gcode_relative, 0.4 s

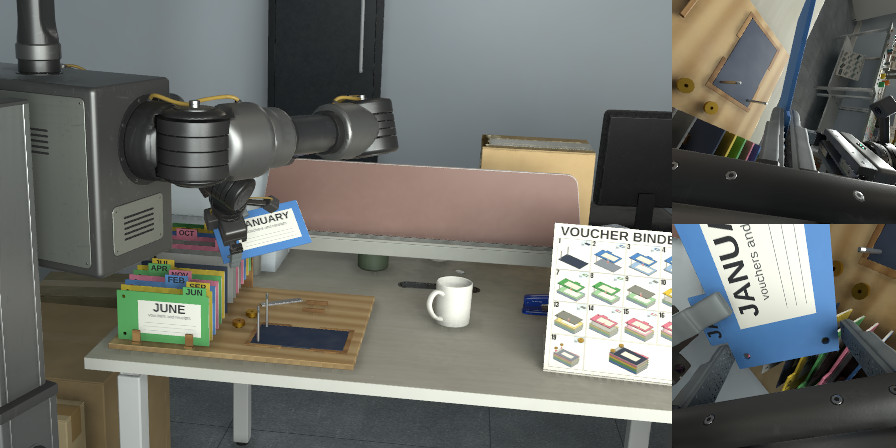R 533 -22 964, 59 41 -70, -41 -59 -69, 110. L 592 -23 1001, -23 -73 -64, -59 -42 70, 3. Base. Camera -981 -974 1489, 87 41 -27, 43 -90 3

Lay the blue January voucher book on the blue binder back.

T1 G91 G1 X0.0 Y0.0 Z0.0 A0.0 B0.0 C0.0 S95.0
T2 G91 G1 X0.1 Y-0.1 Z-0.5 A0.0 B0.0 C0.0 S14.3
